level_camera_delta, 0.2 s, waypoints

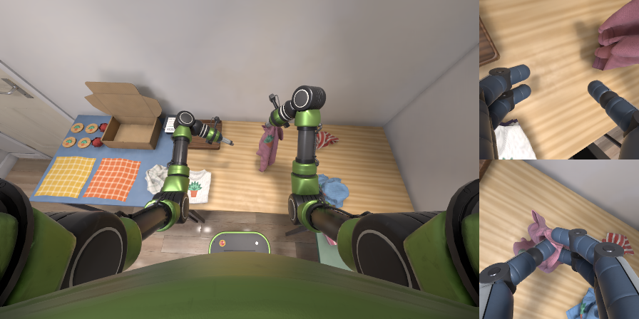R 153 608 497, 3 84 55, 85 -31 43, 0, tips 0 -11 144, 12 1 146, -12 1 145. L -73 766 489, 43 87 25, 83 -27 -50, 60, tips 0 39 145, 12 -38 146, -12 -38 147. Base. Head 0 63. Camera 1003, 0 89 45, 100 0 0

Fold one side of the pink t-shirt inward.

R498500500t500527483i500478487m500481489 L499500500501501499498t500498500i500502500m500502500 B500500500 E502500
